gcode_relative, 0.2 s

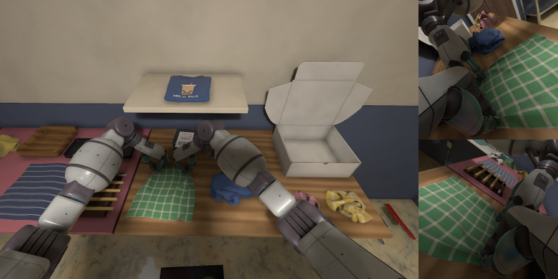R 710 108 801, 0 0 -100, 0 100 0, 0, tips 21 44 154, 29 62 155, 6 62 155. L 720 239 801, 0 0 -100, 0 100 0, 0, tips 21 -43 154, 30 -61 154, 6 -63 155. Base. Head 0 43. Camera 163 -1 1504, 73 0 -68, 0 -100 0

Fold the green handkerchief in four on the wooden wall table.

T1 G91 G1 X-1.4 Y-0.6 Z1.8 A-0.1 B-1.6 C0.1 S0.0
T2 G91 G1 X-1.6 Y0.3 Z2.1 A0.2 B-1.7 C-0.1 S0.0
